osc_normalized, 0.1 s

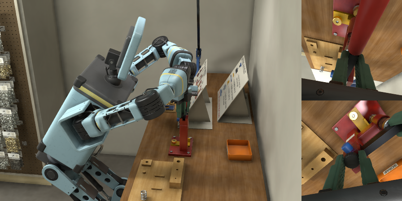R 467 -21 212, 0 0 -100, 47 88 0, 24. L 480 73 187, 0 -49 -87, 100 1 0, 14. Base. Camera 617 -1642 1041, -16 89 -42, 99 17 -3

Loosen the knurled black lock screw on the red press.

[0.001, 0.004, 0.000, 0.000, 0.000, 0.209, 0.99, 0.000, 0.000, 0.000, 0.000, 0.000, 0.000, 1.00, 0.000, 0.000, 0.000]
